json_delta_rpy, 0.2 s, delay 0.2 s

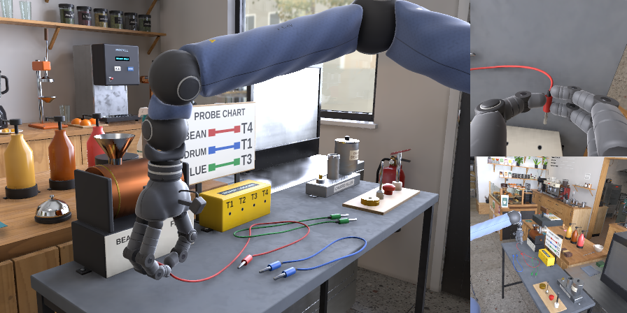R 740 180 40, 4 2 -100, -26 97 1, 6, tips 0 -15 158, 15 12 160, -15 13 160. Base. Camera 87 552 397, 76 -63 -19, -64 -77 1

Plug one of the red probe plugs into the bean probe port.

{"arm": {"position": {"x": 14.0, "y": 1.6, "z": -0.1}, "rotation": {"roll": -0.2, "pitch": -0.4, "yaw": -0.7}, "grip": 0.00}}
